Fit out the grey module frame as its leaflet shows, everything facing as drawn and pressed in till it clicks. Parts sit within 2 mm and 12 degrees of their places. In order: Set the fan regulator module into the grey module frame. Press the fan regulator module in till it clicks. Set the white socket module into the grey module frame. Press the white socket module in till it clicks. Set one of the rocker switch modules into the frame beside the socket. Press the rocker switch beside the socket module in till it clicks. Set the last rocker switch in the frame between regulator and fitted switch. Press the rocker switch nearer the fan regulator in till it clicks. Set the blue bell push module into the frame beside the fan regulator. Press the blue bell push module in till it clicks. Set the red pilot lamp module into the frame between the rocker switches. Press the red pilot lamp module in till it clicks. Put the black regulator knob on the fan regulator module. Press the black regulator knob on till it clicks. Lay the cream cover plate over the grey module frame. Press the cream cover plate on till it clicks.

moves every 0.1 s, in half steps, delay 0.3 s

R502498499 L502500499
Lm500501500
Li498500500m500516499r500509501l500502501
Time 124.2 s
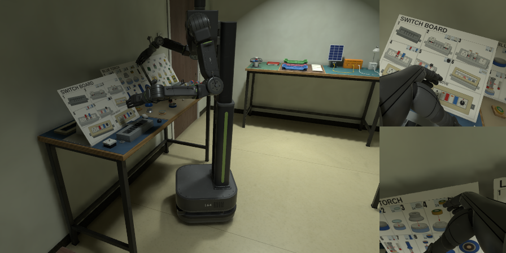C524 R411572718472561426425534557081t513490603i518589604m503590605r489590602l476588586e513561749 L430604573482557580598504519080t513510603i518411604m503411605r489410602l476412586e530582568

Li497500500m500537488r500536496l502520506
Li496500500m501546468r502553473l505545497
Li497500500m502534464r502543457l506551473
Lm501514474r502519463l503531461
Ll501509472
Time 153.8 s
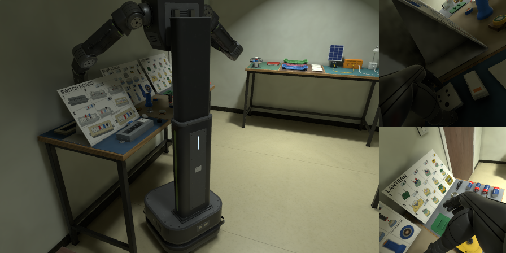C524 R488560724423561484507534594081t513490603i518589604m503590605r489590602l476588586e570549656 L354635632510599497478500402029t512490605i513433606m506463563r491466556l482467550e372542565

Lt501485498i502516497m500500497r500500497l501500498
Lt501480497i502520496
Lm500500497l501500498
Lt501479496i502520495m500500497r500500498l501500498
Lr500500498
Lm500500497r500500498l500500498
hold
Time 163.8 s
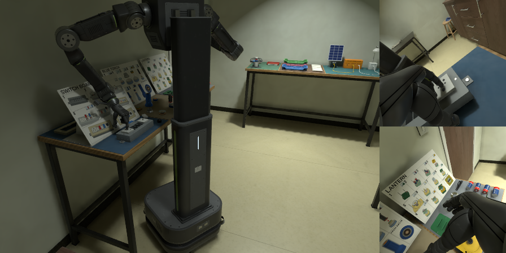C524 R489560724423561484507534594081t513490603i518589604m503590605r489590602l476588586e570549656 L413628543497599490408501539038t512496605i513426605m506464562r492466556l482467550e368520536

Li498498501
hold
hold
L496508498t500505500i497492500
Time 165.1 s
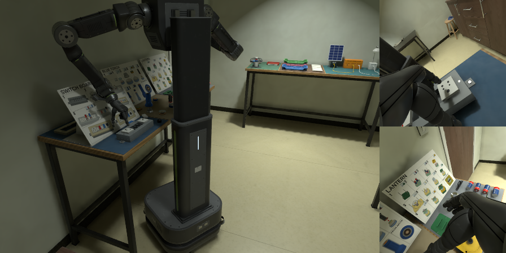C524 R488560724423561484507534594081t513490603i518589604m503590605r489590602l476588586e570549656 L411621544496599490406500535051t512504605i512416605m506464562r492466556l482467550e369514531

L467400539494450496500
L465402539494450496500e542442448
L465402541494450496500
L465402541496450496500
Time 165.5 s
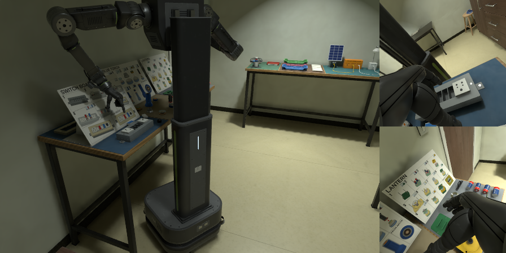C524 R488560724423561484507534594081t513490603i518589604m503590605r489590602l476588586e570549656 L406603550500599486400501508050t512504605i512418606m506464562r492466556l482467550e374498520

L465402539496450496500
L465402539496450496500
L461404543494450496500
L460410547494452496500
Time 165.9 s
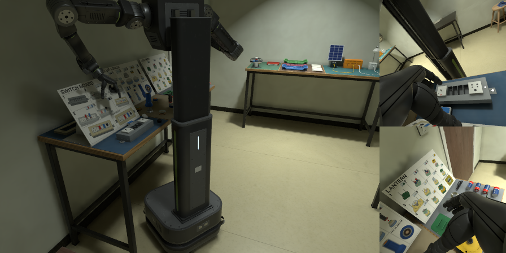C524 R488560724423561484507534594081t513490603i518589604m503590605r489590602l476588586e570549656 L401589556505599484401502483050t512504605i512418606m506464562r492466556l482467550e379492514

L453422560494454496500
L444436573496456498500
L435454589496458498500
L426468602498460498500
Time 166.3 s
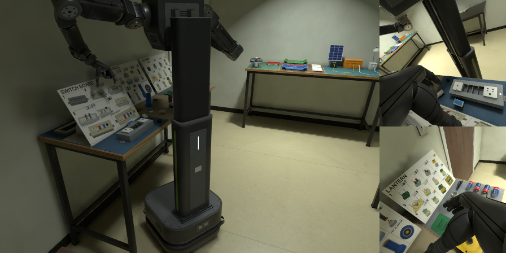C524 R488560724423561484507534594081t513490603i518589604m503590605r489590602l476588586e570549656 L394573563511598483410503456050t512504605i512418606m506464562r492466556l482467550e386486509

L421476613498462496500
L419482617498464498500
L421488621498464498500
L427496620498464498500
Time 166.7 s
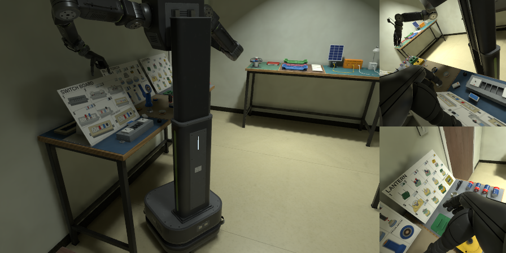C524 R488560724423561484507534594081t513490603i518589604m503590605r489590602l476588586e570549656 L383564578517597483425502434050t512504605i512418606m506464562r492466556l482467550e380490513

L437510621498466498500
L447526621498468500500
L461550611498472500500
L472572599498476500500
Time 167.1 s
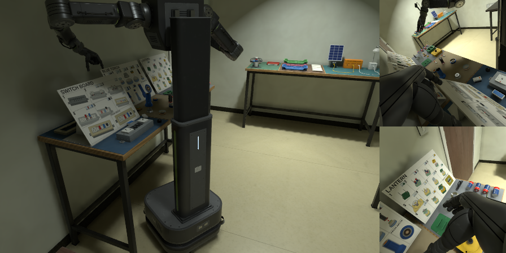C524 R488560724423561484507534594081t513490603i518589604m503590605r489590602l476588586e570549656 L369562598522596485440501420050t512504605i512418606m506464562r492466556l482467550e370498525

L484594576500484502500e472546576
L492612555500488502500
L499628534
L502638522
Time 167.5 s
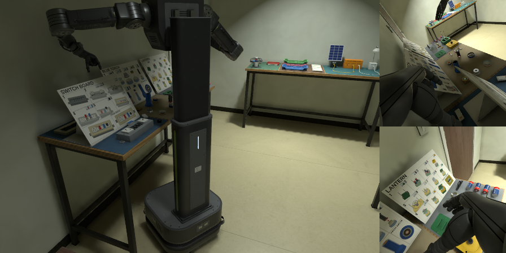C524 R488560724423561484507534594081t513490603i518589604m503590605r489590602l476588586e570549656 L363569614525596486451500413050t512504605i512418606m506464562r492466556l482467550e365505536

L505644516
L505644514
L507640513
L509630515e519576565
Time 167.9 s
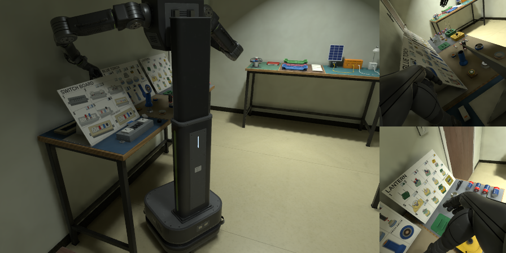C524 R488560724423561484507534594081t513490603i518589604m503590605r489590602l476588586e570549656 L362592623526596487456500410050t512504605i512418606m506464562r492466556l482467550e362516550

L514612519e521568563
L516592519
L515564517
L513540513
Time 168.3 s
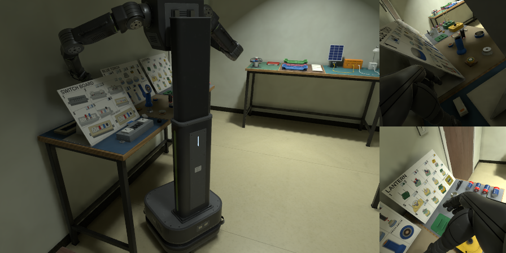C524 R488560724423561484507534594081t513490603i518589604m503590605r489590602l476588586e570549656 L362612625526596487456500410050t512504605i512418606m506464562r492466556l482467550e364526557

L509520507
hold
hold
hold
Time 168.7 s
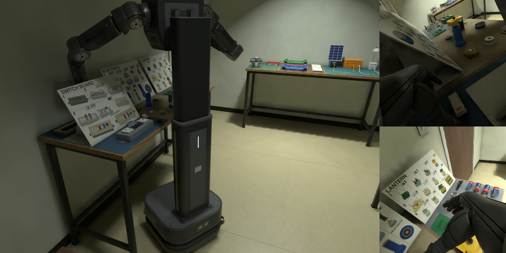C524 R488560724423561484507534594081t513490603i518589604m503590605r489590602l476588586e570549656 L365625628525596487456500410050t512504605i512418606m506464562r492466556l482467550e367535565

L502504498t500498500i500502500
L504512498t500495500i500504500
L508524495i500504500
L510532495t500496500i500504500
L511538493t500496500i500504500
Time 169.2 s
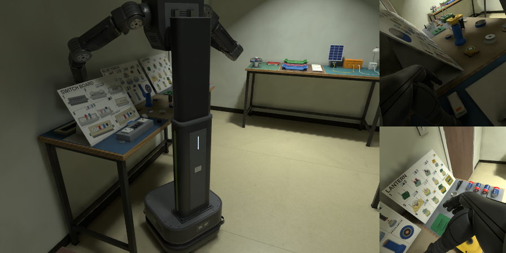C524 R488560724423561484507534594081t513490603i518589604m503590605r489590602l476588586e570549656 L365626628525596487456500410049t512503605i512419606m506464562r492466556l482467550e367535566

L511536493t500496500
L509530493i500503500
L506520496t500497500i500503500
L504510498t500497500i500504500
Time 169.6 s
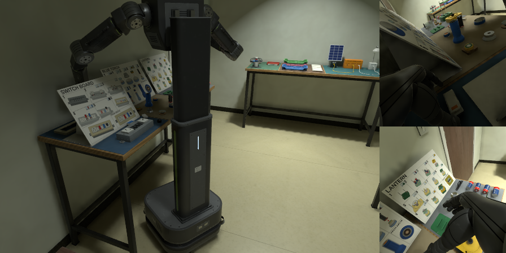C524 R488560724423561484507534594081t513490603i518589604m503590605r489590602l476588586e570549656 L366632628525596487456500410039t512497605i512425606m506464562r492466556l482467550e370540568

Lt500497500
Lt500497500i500504500
Lt500497500i500504500
Lt500496500i500504500
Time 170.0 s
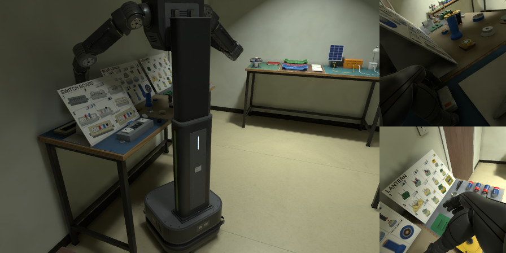C524 R488560724423561484507534594081t513490603i518589604m503590605r489590602l476588586e570549656 L367635627525596487456500410034t512493605i512429606m506464562r492466556l482467550e371542569

Lt500496500i500505500
Lt501500500i500501500
Lt501494499i501507499m500500499r500500499l500500499
Lt501486498i502514497m500500498r500500497l500500498
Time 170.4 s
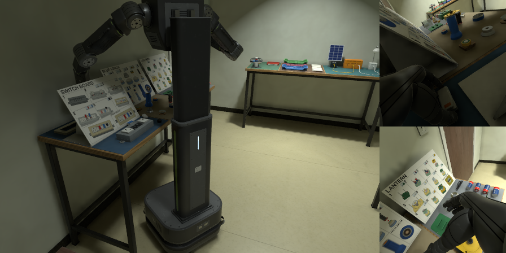C524 R488560724423561484507534594081t513490603i518589604m503590605r489590602l476588586e570549656 L367635627525596487456500410029t512490605i512433606m506464562r492466556l482467550e371542569

Lt501479497i502520496m500500497l501500498
Lm500500497r500500498l501500498
Lt501479496i502520496m500500497r500500498l501500498
Lm500500497r500500498l500500498
